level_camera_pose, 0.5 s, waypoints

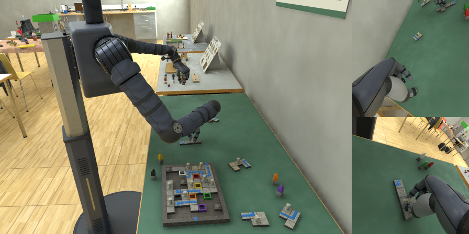R 64 702 1125, 0 100 -1, -78 1 63, 2, tips 15 34 124, 16 58 126, 7 44 71, -10 40 63, -21 39 57. L 23 590 1665, 0 100 0, -70 0 71, 8, tips 15 -30 124, 15 -64 126, 6 -43 74, -10 -40 66, -21 -39 60. Base. Camera 732, -2 46 89, 100 3 0
R516675531500600499422501563002t500500500i500500500m500500500r500500500l500500500 L506647666500600500430500571008t500500500i500500500m500500500r500500500l500500500 B500500500

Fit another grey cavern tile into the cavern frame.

R516671528500600499423501563000t502517494i503484493m500500495r500500496l500500496
